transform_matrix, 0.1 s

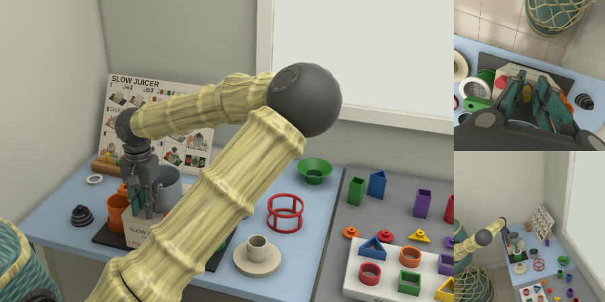R 541 -80 171, 0 0 -100, 0 100 0, 24. Base. Camera -293 -594 926, 80 28 -53, 32 -95 -1
matrix: -1.000 0.003 -0.003 0.541 0.003 1.000 -0.004 -0.080 0.003 -0.004 -1.000 0.171; gripper: 0.024
base: 0.000 0.000 0.000

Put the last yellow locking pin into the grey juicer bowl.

matrix: -1.000 0.003 -0.003 0.541 0.003 1.000 -0.004 -0.080 0.003 -0.004 -1.000 0.176
